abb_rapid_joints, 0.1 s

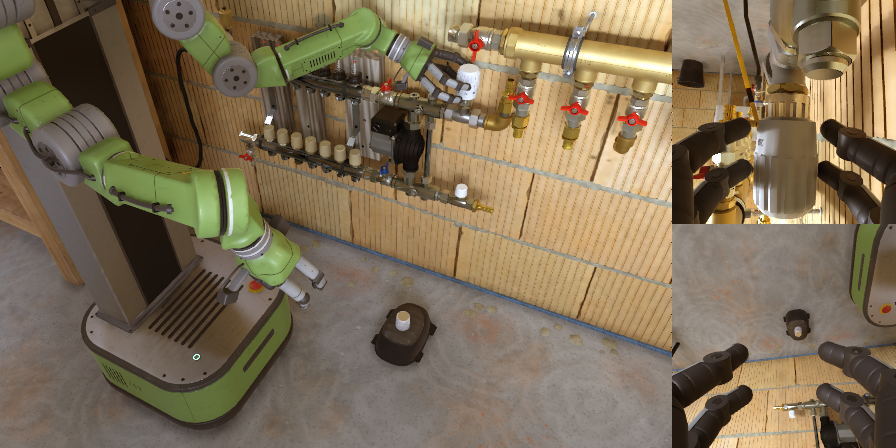R joints 8 -19 80 41 158 126 -40, 508 -162 741, 5 37 -93, -99 14 0, 53, tips 19 -34 146, 18 34 147, -18 34 146, -18 -34 146. L joints 47 -11 28 85 64 -62 -124, 554 487 764, 91 11 -40, -13 99 -1, 52, tips 19 35 146, 18 -33 147, -18 -34 147, -18 35 147. Torso joints 567. Camera 886 -622 1399, -39 62 -68, 87 48 -6
T_ROB_R: MoveAbsJ [8.1,-18.6,80.0,40.9,157.9,126.3,-40.1], vmax, fine, tool0;
T_ROB_R: g_MoveTo 52.6;
T_ROB_R: Set_thumb [18.7,-34.4,146.4];
T_ROB_R: Set_index [18.4,34.3,146.7];
T_ROB_R: Set_middle [-18.4,34.0,146.4];
T_ROB_R: Set_ring [-18.4,-34.2,146.2];
T_ROB_L: MoveAbsJ [46.7,-10.7,27.6,85.4,63.6,-61.8,-123.9], vmax, fine, tool0;
T_ROB_L: g_MoveTo 52.4;
T_ROB_L: Set_thumb [19.1,34.9,146.0];
T_ROB_L: Set_index [18.4,-33.5,146.5];
T_ROB_L: Set_middle [-18.4,-34.0,146.6];
T_ROB_L: Set_ring [-18.4,34.7,146.6];
Set_torso [566.6];

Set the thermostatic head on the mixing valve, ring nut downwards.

T_ROB_R: g_MoveTo 52.4;
T_ROB_R: Set_thumb [18.2,-34.8,146.1];
T_ROB_R: Set_index [18.4,34.0,146.7];
T_ROB_R: Set_middle [-18.4,33.7,146.3];
T_ROB_R: Set_ring [-18.4,-34.6,146.0];
T_ROB_L: g_MoveTo 58.3;
T_ROB_L: Set_thumb [18.1,37.2,147.0];
T_ROB_L: Set_index [18.4,-36.8,146.5];
T_ROB_L: Set_middle [-18.4,-37.0,146.6];
T_ROB_L: Set_ring [-18.4,37.3,146.6];
